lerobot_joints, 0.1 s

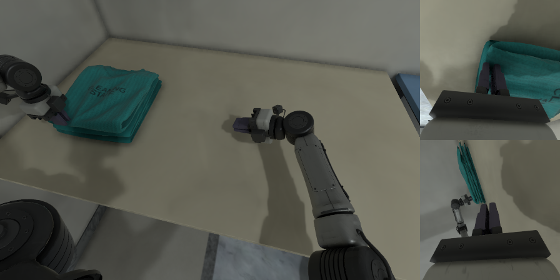R joints 70 -16 -69 41 122 -64 -166, 530 288 60, -37 85 -38, 15 -34 -93, 4. L joints 71 131 -87 111 97 -75 -69, 117 680 59, 0 1 -100, 76 65 1, 8. Torso joints 179. Base. Head 49 54. Camera 208 56 518, 38 44 -81, 75 -66 0
{"right_j1.pos": 70.4, "right_j2.pos": -15.7, "right_j3.pos": -68.8, "right_j4.pos": 41.4, "right_j5.pos": 121.8, "right_j6.pos": -63.8, "right_j7.pos": -165.9, "right_grip.pos": 4, "left_j1.pos": 71.1, "left_j2.pos": 130.8, "left_j3.pos": -86.8, "left_j4.pos": 111.2, "left_j5.pos": 97.1, "left_j6.pos": -74.9, "left_j7.pos": -69.5, "left_grip.pos": 8, "t1.pos": 179.0, "forward.pos": 0.0, "left.pos": 0.0, "turn_left.pos": 0.0, "pan.pos": 48.8, "tilt.pos": 54.4}

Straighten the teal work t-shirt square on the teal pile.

{"right_j1.pos": 70.4, "right_j2.pos": -15.5, "right_j3.pos": -68.8, "right_j4.pos": 41.7, "right_j5.pos": 121.8, "right_j6.pos": -63.8, "right_j7.pos": -165.7, "right_grip.pos": 7, "left_j1.pos": 70.9, "left_j2.pos": 130.9, "left_j3.pos": -86.0, "left_j4.pos": 111.2, "left_j5.pos": 98.1, "left_j6.pos": -75.7, "left_j7.pos": -69.8, "left_grip.pos": 9, "t1.pos": 178.6, "forward.pos": 0.0, "left.pos": 0.0, "turn_left.pos": 0.0, "pan.pos": 48.8, "tilt.pos": 54.5}
